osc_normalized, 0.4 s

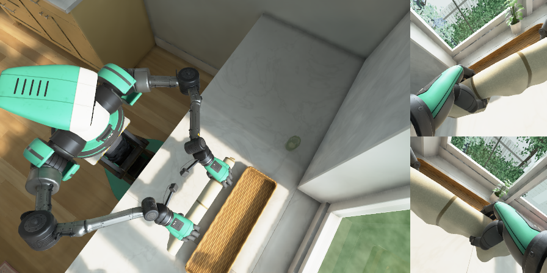R 628 -104 1031, 11 10 -99, 99 -3 11, 43, tips 15 16 124, 20 74 125, 4 74 125, -12 75 122, -28 74 110. L 632 97 1033, 13 -11 -99, -99 -1 -13, 40, tips 15 -18 124, 21 -74 125, 3 -72 126, -13 -67 122, -27 -68 109. Base. Camera 715 -87 2082, -21 29 -93, 83 55 -2

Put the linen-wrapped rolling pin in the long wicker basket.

[0.306, -0.002, 0.044, -0.007, -0.096, -0.020, 0.43, 0.000, 0.000, 0.000, 0.000, 0.000, 0.000, 0.000, 0.000, 0.000, 0.000, 0.000, 0.000, 0.000, 0.000, 0.000, 0.304, 0.005, 0.047, 0.000, -0.091, 0.015, 0.49, -0.001, 0.004, 0.006, 0.000, 0.000, 0.000, 0.000, 0.000, 0.000, 0.000, 0.000, 0.000, 0.000, 0.000, 0.000, 0.000, 0.000, 0.000]
